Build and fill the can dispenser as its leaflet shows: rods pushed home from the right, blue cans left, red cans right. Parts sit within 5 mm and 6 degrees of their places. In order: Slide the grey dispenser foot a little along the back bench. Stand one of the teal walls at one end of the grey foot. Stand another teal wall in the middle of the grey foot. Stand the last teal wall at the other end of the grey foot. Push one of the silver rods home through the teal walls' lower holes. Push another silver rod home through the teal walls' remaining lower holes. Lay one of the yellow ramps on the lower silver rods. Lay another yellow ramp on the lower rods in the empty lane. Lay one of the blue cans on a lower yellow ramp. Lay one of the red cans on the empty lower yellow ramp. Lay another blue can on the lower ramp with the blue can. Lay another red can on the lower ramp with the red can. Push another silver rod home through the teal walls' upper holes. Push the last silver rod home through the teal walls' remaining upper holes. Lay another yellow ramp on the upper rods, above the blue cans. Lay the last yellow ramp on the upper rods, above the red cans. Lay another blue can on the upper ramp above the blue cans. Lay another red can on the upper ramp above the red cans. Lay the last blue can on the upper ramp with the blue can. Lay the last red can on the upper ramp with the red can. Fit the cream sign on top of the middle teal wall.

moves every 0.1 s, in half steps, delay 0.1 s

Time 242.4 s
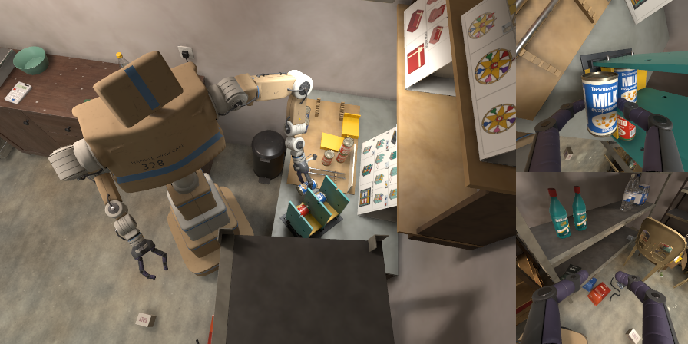C564 R393827298551552431422494438040t500471646i500528647e331774394 L552841400529581449540441430044t500529646i500468646e533734462

L513492487
L512492490
L508490488500496500500
L507488481500492500500
L508490475500488500500
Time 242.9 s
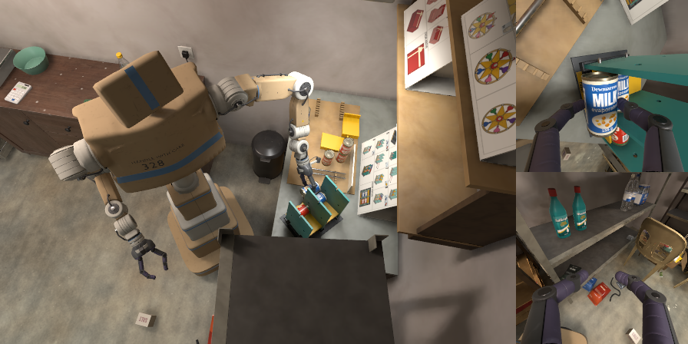C564 R393827298551552431422494438040t500471646i500528647e331774394 L556840396529581449541441431044t500529646i500468646e534734461

L512492472500488500500
L516492468500490500500
L520496465500494500500
L520500465
L522500469
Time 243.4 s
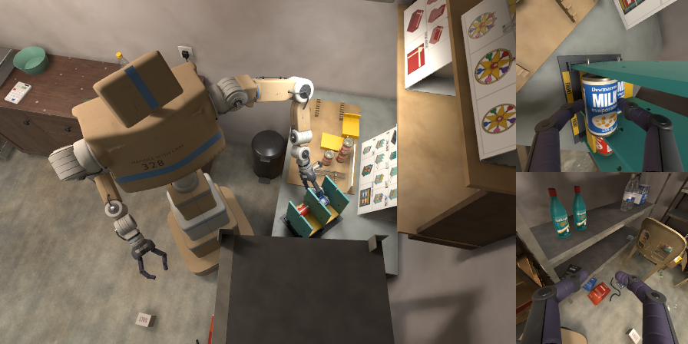C564 R393827298551552431422494438040t500471646i500528647e331774394 L560839388533581451548441435044t500529646i500468646e534737457

L520502470497500496500
L519504471496500496500
L514506476494500495500
L512504481490500493500
L507504486490500493500
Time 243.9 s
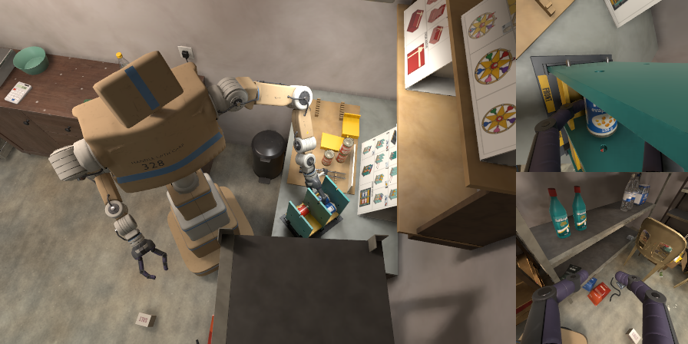C564 R393827298551552431422494438040t500471646i500528647e331774394 L566841380535579449546438436044t500529646i500468646e533743453

L505504489492500494500
L505506489492500494500
L505506489492500494500
L504502493
hold
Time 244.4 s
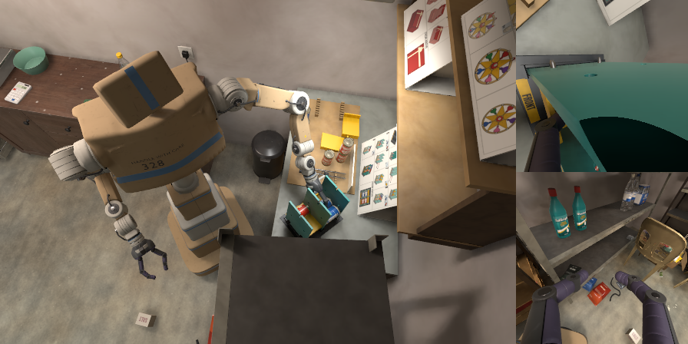C564 R393827298551552431422494438040t500471646i500528647e331774394 L569843377539573443543431441044t500529646i500468646e530748451

hold
hold
Lt500484495i500526492
Lt500499500i500501500
Lt500502500i500498500
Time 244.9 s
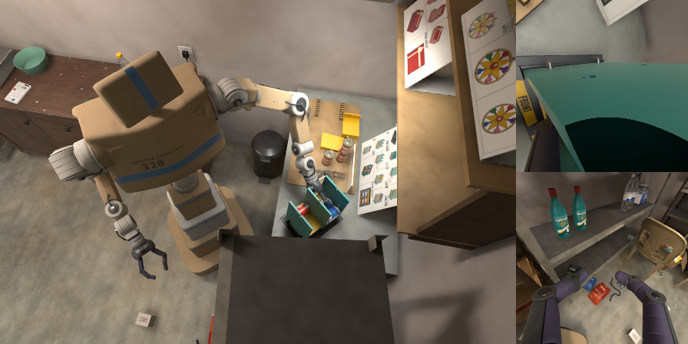C564 R393827298551552431422494438040t500471646i500528647e331774394 L569843376539572443542431442045t500530646i500468646e530749451

Lt500504500i500497500
Lt500510500i500492500
Li500491500
Li500491499
Li500492499
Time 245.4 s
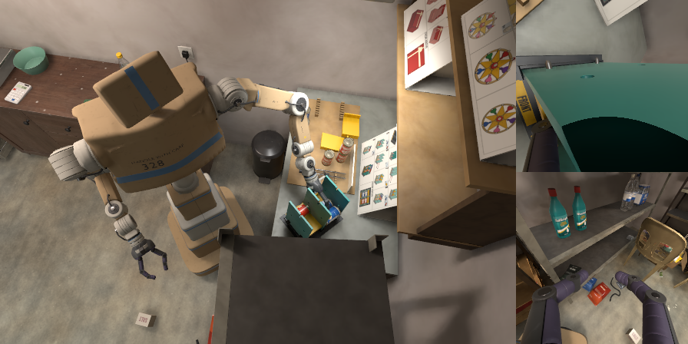C564 R393827298551552431422494438040t500471646i500528647e331774394 L569843376540572443542431442061t500540646i500462647e530748451

Li500492499
hold
L490490511i500493500
L481474524i500493500
L470456538
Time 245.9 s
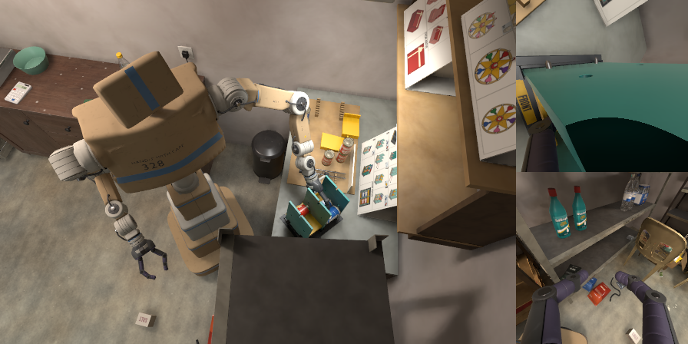C564 R393827298551552431422494438040t500471646i500528647e331774394 L569841377540572443542431442065t500541646i500459646e531748451

L462446550
L452442561502500501500i500502500
L443448570506502501500i500505500
L440458575516504499500
L448472572527506496500i500504500
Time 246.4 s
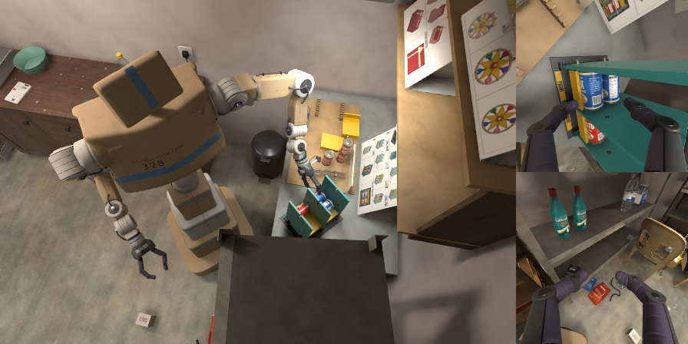C564 R393826298551552431422494438040t500471646i500528647e331774394 L557829392539574446542433439067t500541646i500457646e534731462

L461480570531504491500i500502500
L479486565532500485500
L493490564533494479500
L506492559530492475500
L513496554526488475500
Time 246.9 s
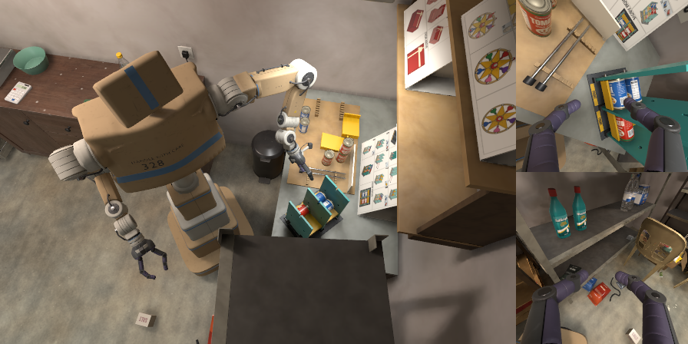C564 R393827298551552431422494438040t500471646i500528647e331774394 L551825410549581468535448422064t500541646i500460646e535722464

L521500548524484474500
L524502541524480474500
L526506533523478476500
L526510524524474479500
L527514518522472482500
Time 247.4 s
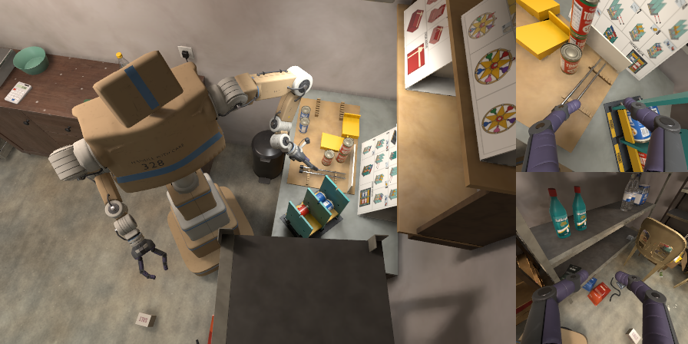C564 R393826298551552431422494438040t500471646i500528647e331774394 L558826423568573495538458418064t500541646i500460646e533731464

L527516513521470486500
L527518513520468487500
L524518519521468488500
L521516524525470490500
L521512535528474489500
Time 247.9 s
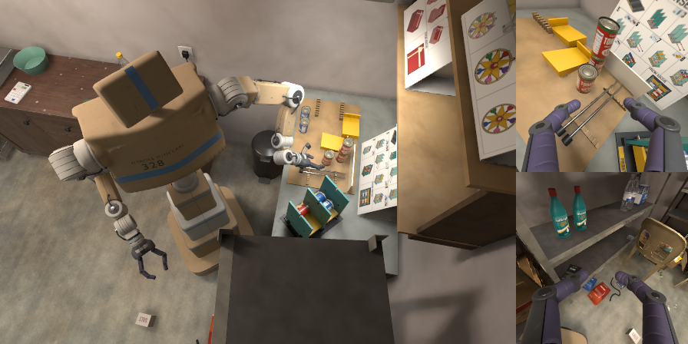C564 R393826298551552431422494438040t500471646i500528647e331774394 L565831428573562528556469423064t500541646i500460646e526747461

L519510547530480488500
L515508559533484487500
L512504566533486487500
L506500568534490486500
L502500568535494484500
